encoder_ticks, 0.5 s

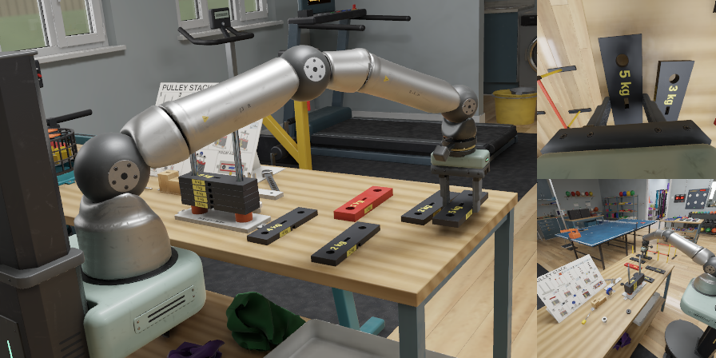R joints 20 69 -14 45 16 64 -34, 700 -304 817, 7 0 -100, -5 100 0, 55. Torso joints 498. Base. Camera -554 -801 1294, 74 61 -28, 61 -79 -9
2277,2838,1890,2558,2233,2774,1656,55,498,0,0,2048

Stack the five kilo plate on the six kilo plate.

2277,2824,1890,2562,2232,2781,1656,45,498,0,0,2048
